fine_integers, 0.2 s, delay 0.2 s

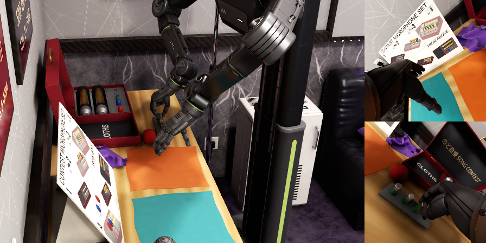R 296 -194 56, 0 0 -100, 98 -19 0, 6, tips 13 29 104, 20 49 105, 6 47 106, -8 34 48, -18 35 43. L 416 226 177, 0 0 -100, -100 0 0, 81, tips 13 10 103, 18 -89 104, 3 -90 105, -11 -90 102, -24 -88 86. Base. Camera 883 1353 911, -35 -81 -47, -92 39 3
29574,-19446,5560,24226,19976,-20,630,1276,2894,10402,2031,4873,10541,552,4695,10558,-786,3385,4807,-1807,3471,4310,41556,22601,17691,22201,-22201,-20,8060,1268,1038,10329,1771,-8906,10424,335,-8956,10524,-1053,-9009,10211,-2365,-8790,8573,0,0,0

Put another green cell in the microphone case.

29727,-19822,8863,24221,19983,-5,0,1296,4001,10018,1861,4293,10308,507,4049,10264,-884,3499,4695,-1767,3414,4347,41559,22613,17691,22196,-22197,-25,8060,1268,1037,10329,1771,-8906,10424,335,-8956,10524,-1053,-9009,10211,-2365,-8790,8573,1,0,0
